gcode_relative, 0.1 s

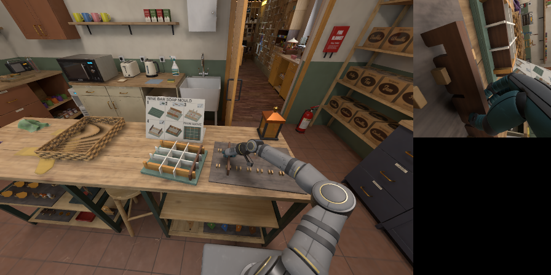R 605 77 43, 50 -3 -87, 7 100 0, 8, tips 14 30 103, 19 51 104, 3 51 103. Base. Head 5 39. Camera 26 165 646, 78 6 -63, 8 -100 0

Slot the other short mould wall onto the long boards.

G91 G1 X0.0 Y0.0 Z0.0 A0.0 B0.0 C0.0 S0.0
M100 (thumb) -1.0 0.1 0.0
